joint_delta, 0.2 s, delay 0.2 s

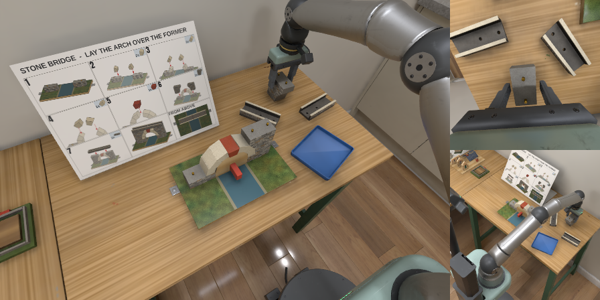R joints 11 54 6 56 -5 70 -1, 715 -100 68, 0 0 -100, 8 100 0, 62. Torso joints 458. Camera 247 386 598, 48 -29 -82, -48 -88 3

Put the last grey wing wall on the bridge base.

R500508499511500481500500
